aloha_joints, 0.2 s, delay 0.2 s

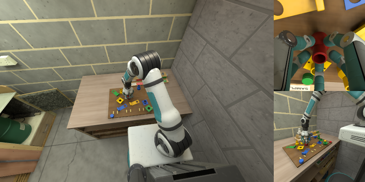R joints -22 44 104 0 32 -20, 544 201 59, 0 0 -100, 74 67 0, 35, tips 0 -26 146, 24 -8 147, 16 21 147, -15 21 147, -24 -8 147. Torso joints 760. Base. Head -7 54. Camera 15 180 876, 58 -7 -81, -12 -99 0
[-0.390, 0.769, 1.813, 0.006, 0.555, -0.351, 0.22, 0.000, -0.026, 0.146, 0.024, -0.008, 0.147, 0.016, 0.021, 0.147, -0.015, 0.021, 0.147, -0.024, -0.008, 0.147, 0.760, 0.000, 0.000, 0.000, -0.120, 0.948]

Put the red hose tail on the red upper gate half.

[-0.390, 0.769, 1.813, 0.006, 0.555, -0.351, 0.15, 0.000, -0.019, 0.146, 0.018, -0.006, 0.147, 0.012, 0.015, 0.147, -0.011, 0.016, 0.147, -0.017, -0.005, 0.147, 0.760, 0.000, 0.000, 0.000, -0.120, 0.948]
